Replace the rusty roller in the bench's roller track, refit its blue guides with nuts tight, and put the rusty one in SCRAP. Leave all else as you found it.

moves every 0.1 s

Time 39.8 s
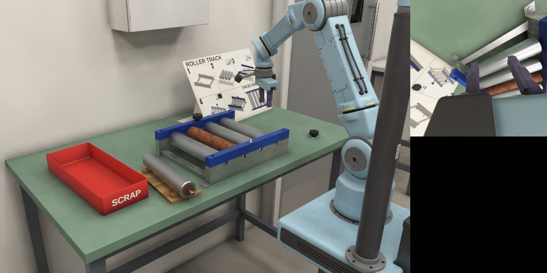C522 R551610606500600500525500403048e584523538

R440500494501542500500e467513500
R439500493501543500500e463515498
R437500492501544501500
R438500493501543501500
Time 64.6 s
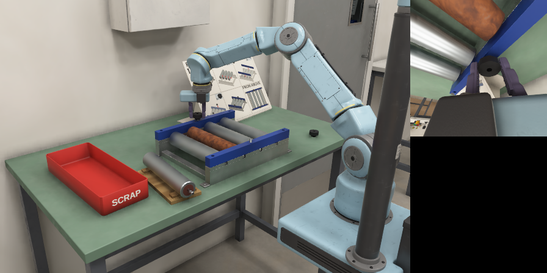C522 R499621597499600500400499504034e570548562

R501501498500514500500
R500501495500530500500
R498500492500543500500e496495493
R496500492501549501500
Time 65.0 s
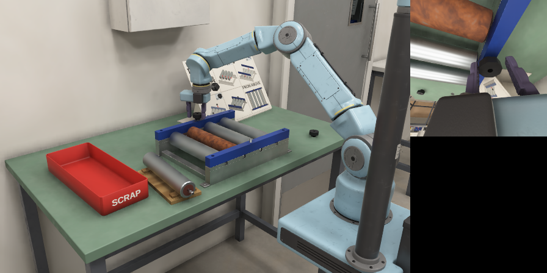C522 R498622595500600500410500544044e569546560

R495500493501551501500
R493500494500552501500
R492500496500552501500
R492500497500554500500
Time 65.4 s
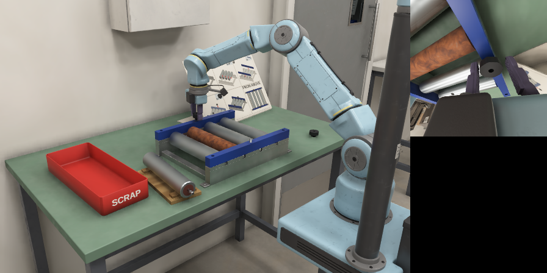C522 R496622592499600500456500590044e564544555

R491499498501554500500
R490499501501554501500
R491500503500555501500
R492500505500555501500
